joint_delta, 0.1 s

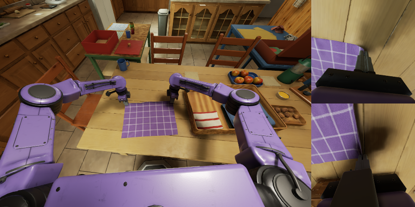R joints 81 28 79 70 -65 -89 -21, 580 -158 40, -4 0 -100, 100 0 -4, 2. L joints 97 25 51 72 -48 -71 -33, 579 188 39, -4 0 -100, 100 0 -4, 2. Torso joints 741. Base. Camera 122 -4 685, 57 -4 -82, -6 -100 0

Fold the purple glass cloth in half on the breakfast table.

R530543499590495488551499 L558537484593477516541499 B500500500
